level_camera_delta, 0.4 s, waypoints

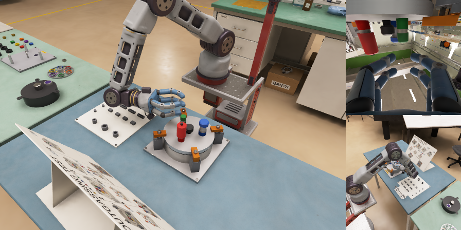R 34 502 658, 94 -12 -32, 33 0 95, 30, tips 19 -23 147, 18 23 146, -18 23 146, -18 -23 146. Base. Camera 665, 2 64 77, 100 -2 0

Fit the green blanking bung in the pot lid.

R473436510500500500531t500483500i500517500m500517500r500483500 B500500500
